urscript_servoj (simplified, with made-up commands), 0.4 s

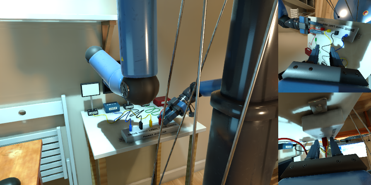R joints -3 -15 84 58 -77 -106, 309 -21 813, -1 82 -57, -100 -1 0, 36. L joints 10 -13 117 39 -108 1, 349 128 947, 0 -61 -79, 0 79 -61, 36. Torso joints 781. Base. Camera -389 386 1225, 87 -36 -33, -38 -93 0
right: servoj([-0.0500, -0.2533, 1.4721, 1.0047, -1.3390, -1.8421])
right: rq_move(158)
left: servoj([0.1803, -0.2196, 2.0366, 0.6833, -1.8769, 0.0104])
left: rq_move(158)
set_torso([0.781])
set_base([0.000, 0.000, 0.0000])

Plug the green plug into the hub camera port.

right: servoj([0.0666, -0.2814, 1.5289, 0.9642, -1.4465, -1.8755])
right: rq_move(174)
left: servoj([0.1805, -0.2204, 2.0370, 0.6832, -1.8765, 0.0099])
set_base([0.000, 0.000, 0.0001])
